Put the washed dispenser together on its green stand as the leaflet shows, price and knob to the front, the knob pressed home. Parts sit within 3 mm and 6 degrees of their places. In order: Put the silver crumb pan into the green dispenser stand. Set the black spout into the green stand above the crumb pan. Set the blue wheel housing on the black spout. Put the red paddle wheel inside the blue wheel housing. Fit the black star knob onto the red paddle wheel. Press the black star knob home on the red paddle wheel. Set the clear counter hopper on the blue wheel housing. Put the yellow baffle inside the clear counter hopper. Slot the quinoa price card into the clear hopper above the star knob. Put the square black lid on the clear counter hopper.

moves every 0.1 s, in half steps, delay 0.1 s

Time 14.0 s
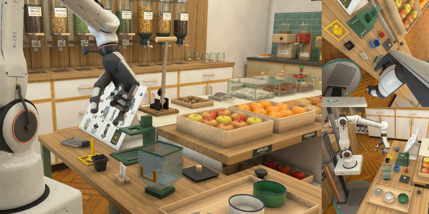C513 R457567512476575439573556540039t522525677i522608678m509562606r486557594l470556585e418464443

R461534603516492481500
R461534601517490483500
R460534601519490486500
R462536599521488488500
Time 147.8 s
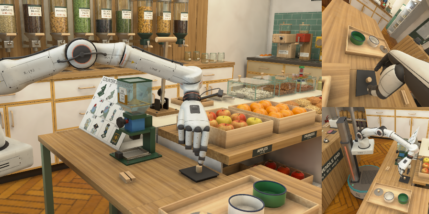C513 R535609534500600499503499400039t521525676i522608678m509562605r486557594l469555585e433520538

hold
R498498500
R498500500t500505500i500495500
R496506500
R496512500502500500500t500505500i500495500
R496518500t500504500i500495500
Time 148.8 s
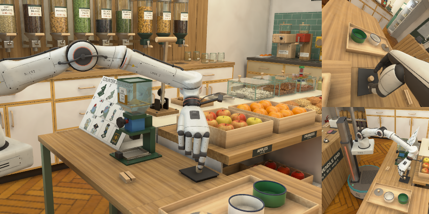C513 R535615534500600500503500400026t521533676i522599678m509562605r486557594l469555585e434522538

R498514500t500504500i500495500
R498510500t500504500i500494500
Rt500504500i500494500
Rt500504500i500494500
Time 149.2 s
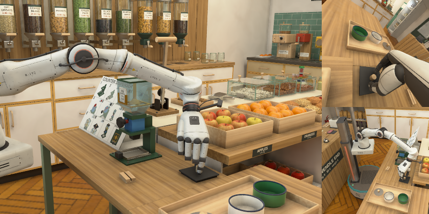C513 R535619534500600500503500400019t521537676i521594678m509562605r486557594l469555585e434524538

Rt500504500i501494500
Rt500504500i501494500
Rt500504500i501494500
Rt500504500i501494500
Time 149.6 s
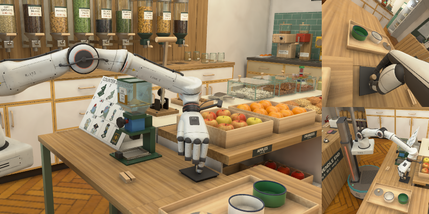C513 R535620534500600500503500400009t522543677i522585679m509562605r486557594l469555585e434524538

Rt500503499i500496498r500500499l501500499
Rt500510497i501490496m500500496r500500496l501501497
R498500500t501517495i502484494m500499495l501501496
R498494500t502517495i503484494m500500495r500500496l501501496
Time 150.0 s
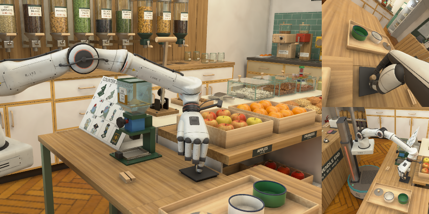C513 R535620534500600500503500400007t522544676i522583678m509562604r486557593l470555583e434524538

R496486500t502517495i503483494m500500495r500500496l501501496
R492468499t501514496i502486495m500500496r500500496
R486448503t501509498i501491498m500500496r500501496l500501497
R477424506t501508498i501492498m500500496r500501496l500501497
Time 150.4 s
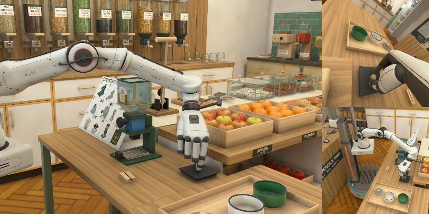C513 R534618534500600500503500400006t521545676i523582678m509562598r486557588l470557579e434522538

R469404510t501510498i502490497m500500496r500501496l500501497
R463392513502500498500t501512497i502488496m500500496r500501496l500501497
R457390515t501514496i502486495m500500496l500501497
R454388519500498500500t501516496i502485495m500501497r499502498l500501498
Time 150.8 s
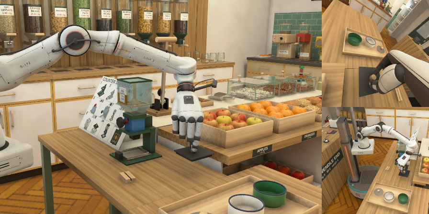C513 R529599536501600501503501400006t521545676i523582678m509562593r486558582l469558574e427507537

R454386523500498500500t502518495i503483494m500501497r499502498
R452390524500500500500m500501498
R450392528500498500500t502517495r500502499
R450394530500498498500
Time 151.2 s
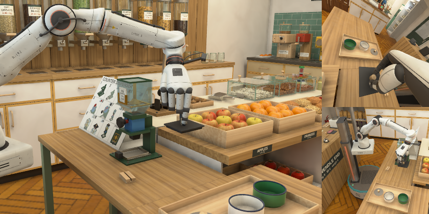C513 R519575541503600502504502400006t521545676i523582678m510564589r486560580l469559572e415492536

R447392534
R445394536500498500500
R443400540500498500500
R438402545498498498500
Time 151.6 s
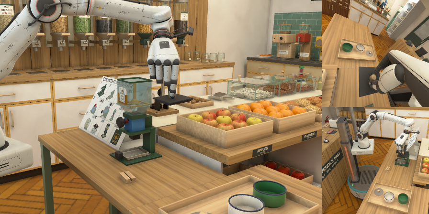C513 R510555547505600502505502400007t521545676i523582678m510564589r486561580l469559572e404483536

R438408549498498498500
R434418553498498498500
R429430559498498500500
R427452565498498500500
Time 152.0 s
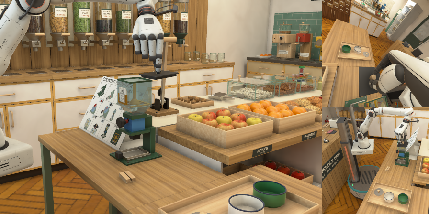C513 R495532558508600501507500400007t521545676i523582678m510564589r486561580l469559572e394477537

R427480567498498500500
R431508563498498500500
R442530552498498500500
R459540537
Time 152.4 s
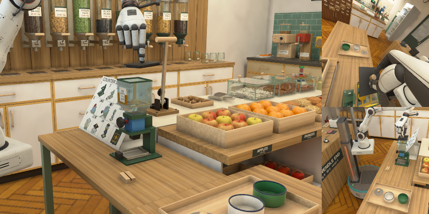C513 R480527572510600499509498400007t521545676i523582678m510564589r486561580l469559572e386474540

R474536522
R487522511
R494508502502498500500
hold
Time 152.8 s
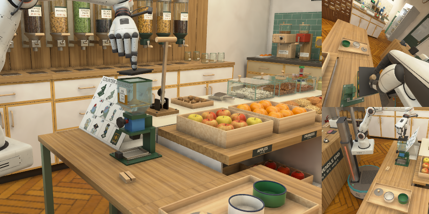C513 R474534578510600498509497400007t521545676i523582678m510564589r486561580l469559572e384473541

Rt502515496i502485495
Rt502510497i501491497
Rt502507498i501493498r500500499
hold
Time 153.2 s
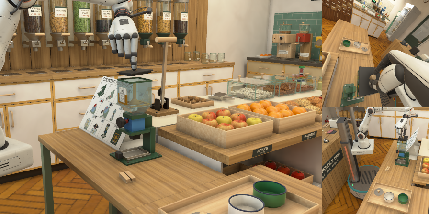C513 R474535578510600499510498401007t521545676i522582678m510564589r486561580l469559572e383473541

Rt501508498
hold
hold
R496500498
R496502498500498498500
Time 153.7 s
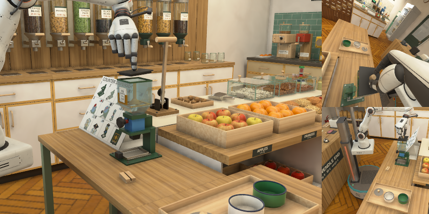C513 R474535578510600499510498401007t522544676i522583678m510564589r486561579l469559572e383473541

R496508498
R496510498498496496500
R496512498498496494500
R494512498t500509498i501492497
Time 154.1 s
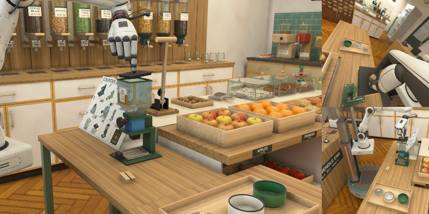C513 R474537578511599499512497401007t522544676i523583678m510564589r486561579l469559572e382472540

R494510498500498498500
R496506498t501508498i501493498
R494504498
R494502498500500502500
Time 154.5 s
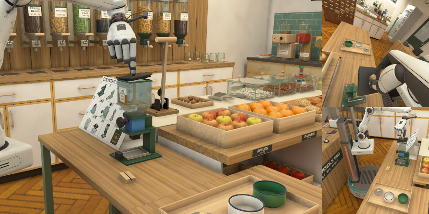C513 R473540578513599499514497401007t522545676i522583678m510564589r486561579l469559572e380471539

R498504498502500506500
R502506498503500510500
R504508498503500512500
R504508498501500510500
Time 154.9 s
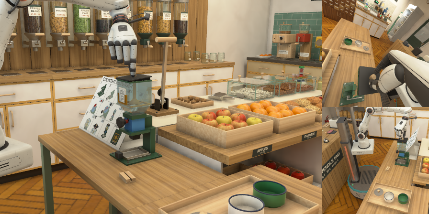C513 R472541578508600500514499401007t522545676i522583678m510564589r486561579l469559572e382472540

R504504496501500508500
R502504496502500506500
Rt500508498i502491497
Rt500510498i502490497
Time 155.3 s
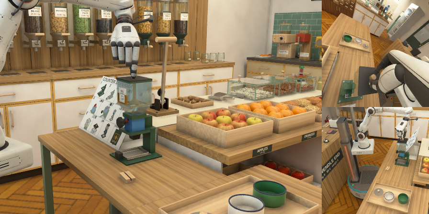C513 R473542577503600500514500401007t522545676i522583678m510564589r486561579l469559572e385473541

Rt500512497i502488496
Rt500514496i501487496
Rt500516495i502485495
Rt501517495i503484494
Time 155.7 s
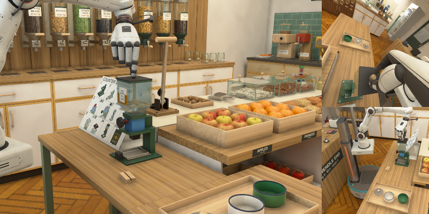C513 R473542577503600501514500401007t522545676i522582678m510564589r486561579l469559572e385473541

Rt501514496i502487496
Rt500505499i500495499
R498500498t500499500i500501500
Rt500499500i500501500
Rt500498500i500502500
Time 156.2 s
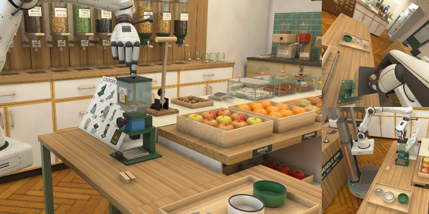C513 R473542577503600501514500401009t522543677i522583678m510564589r486561579l469559572e385473541

Rt500498500i499503500
Rt500495500i499507500m500500502r500499501l500499501
R498494498t500490500i499516500m500499507r500498506l501498505
R498488498t500486500i499524500m500499506r500498505l500498504
R496476498t499484500i499522500m499499509r500498509l501498507
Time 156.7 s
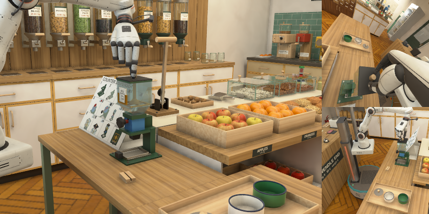C513 R473542577502600501514500401023t522535677i522595678m510563593r486559583l469558575e385473541

R492466493t500483500i500516500m499500509l500499505
R485456487t500486500i500510500m499500508r500499506l500500504
R475452480t500493500m500500505l501500502
R464450473r500500503l501500502
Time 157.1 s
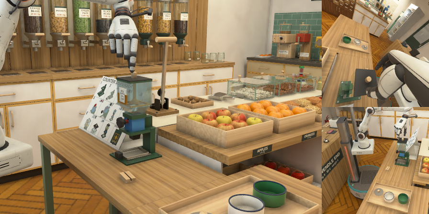C513 R471534576503600501514500401053t522515677i521616678m509562604r486557591l469556581e383472539

R456448469l501500502
R458452469t500501500l500500502
R462460471l500499502
R472470478
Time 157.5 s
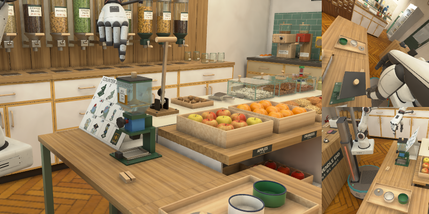C513 R463523570503600501514501401053t521515677i521618678m509562605r486557594l470556584e375468533

R481480484
R491492491
hold
hold
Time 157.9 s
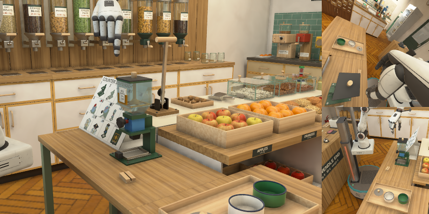C513 R459520567503600501514501401053t521515677i521618678m509562605r486557594l469555585e371466530

hold
hold
R488504495496498498500
R475512492492494493500
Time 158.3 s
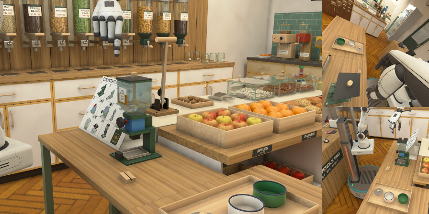C513 R459520567503600500514500401053t521515677i521618678m509562605r486557594l469555585e372466530

R455520490487490487500
R437528485481488481500
R421538482478484476500
R412544477474482474500
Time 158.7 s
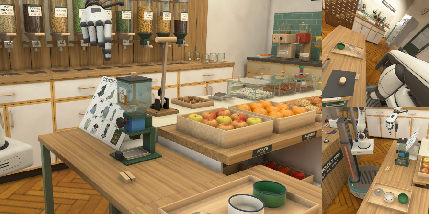C513 R449526563515598490521487403053t521515677i521618678m509562605r486557594l469555585e363464524

R408548477472482474500
R406550477470482476500
R406552477470484476500
R410552477472484476500
